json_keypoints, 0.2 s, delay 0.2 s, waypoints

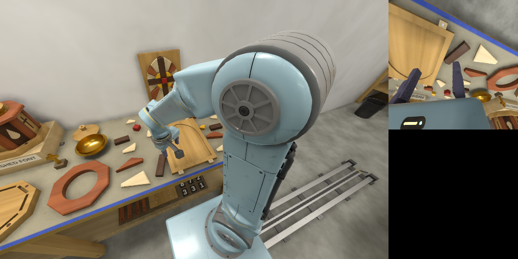R 354 137 1002, 0 0 -100, -60 80 0, 67. Base. Head -22 45. Camera 15 153 1456, 66 -27 -71, -38 -92 0
{"arm": {"points": [354.6, 137.3, 1121.9, 380.3, 101.9, 1002.0, 328.4, 171.7, 1001.8]}, "base": [0.0, 0.0, 0.000], "head": [-0.391, 0.783]}

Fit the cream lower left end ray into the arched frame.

{"arm": {"points": [349.3, 257.8, 1051.9, 392.4, 247.9, 932.1, 307.6, 267.2, 931.6]}, "base": [0.0, 0.4, 0.000], "head": [-0.384, 0.783]}
